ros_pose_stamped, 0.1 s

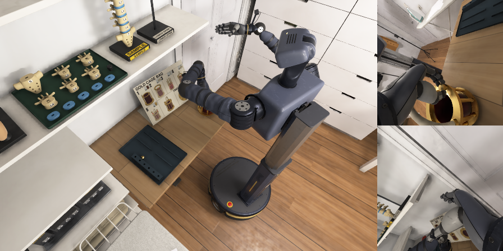R 601 -123 1339, 1 100 -4, 100 -1 -9, 96, tips 15 -12 123, 21 106 124, 4 106 125, -13 107 122, -28 104 102. L 482 101 982, -8 -16 -98, 89 -45 0, 14, tips 15 -32 124, 24 -61 125, 7 -61 125, -10 -42 56, -22 -41 51. Base. Camera -258 742 2058, 47 -33 -82, -57 -82 0
right_pose: {position: {x: 0.6012, y: -0.1229, z: 1.3394}, orientation: {x: -0.533, y: -0.485, z: -0.471, w: 0.509}}
right_gripper: {position: 0.0960}
right_thumb: {thumb_x: 0.0149, thumb_y: -0.0121, thumb_z: 0.1231}
right_index: {index_x: 0.0211, index_y: 0.1057, index_z: 0.1242}
right_middle: {middle_x: 0.0039, middle_y: 0.1063, middle_z: 0.1253}
right_ring: {ring_x: -0.0125, ring_y: 0.1067, ring_z: 0.1216}
right_little: {little_x: -0.0281, little_y: 0.1044, little_z: 0.1022}
left_pose: {position: {x: 0.4816, y: 0.1007, z: 0.9818}, orientation: {x: 0.849, y: 0.521, z: -0.078, w: 0.048}}
left_gripper: {position: 0.0139}
left_thumb: {thumb_x: 0.0147, thumb_y: -0.0325, thumb_z: 0.1245}
left_index: {index_x: 0.0239, index_y: -0.0613, index_z: 0.1248}
left_middle: {middle_x: 0.0068, middle_y: -0.0614, middle_z: 0.1253}
left_ring: {ring_x: -0.0098, ring_y: -0.0420, ring_z: 0.0562}
left_little: {little_x: -0.0220, little_y: -0.0414, little_z: 0.0509}
base: {forward: 0.0000, left: 0.0000, turn_left: 0.000}

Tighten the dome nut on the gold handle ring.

right_pose: {position: {x: 0.6006, y: -0.1228, z: 1.3398}, orientation: {x: -0.533, y: -0.485, z: -0.471, w: 0.509}}
right_thumb: {thumb_x: 0.0149, thumb_y: -0.0120, thumb_z: 0.1231}
left_pose: {position: {x: 0.4812, y: 0.1009, z: 0.9833}, orientation: {x: 0.842, y: 0.532, z: -0.077, w: 0.049}}
left_gripper: {position: 0.0118}
left_thumb: {thumb_x: 0.0147, thumb_y: -0.0324, thumb_z: 0.1245}
left_ring: {ring_x: -0.0098, ring_y: -0.0421, ring_z: 0.0562}
left_little: {little_x: -0.0217, little_y: -0.0414, little_z: 0.0508}
